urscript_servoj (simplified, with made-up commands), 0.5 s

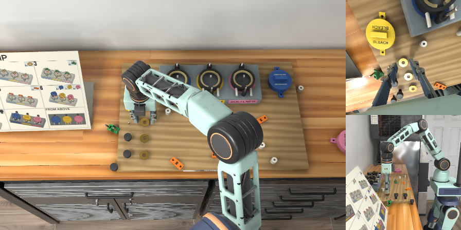R joints -7 31 34 93 -20 62 50, 472 267 63, 0 -1 -100, -7 -100 0, 42. Torso joints 441. Base. Camera -56 187 1239, 42 -1 -91, -1 -100 1
servoj([-0.1209, 0.5454, 0.5875, 1.6223, -0.3407, 1.0760, 0.8710])
rq_move(178)
set_torso([0.441])
set_base([0.000, 0.000, 0.0000])

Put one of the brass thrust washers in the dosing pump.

servoj([-0.1291, 0.5652, 0.5752, 1.6414, -0.3526, 1.0374, 0.8808])
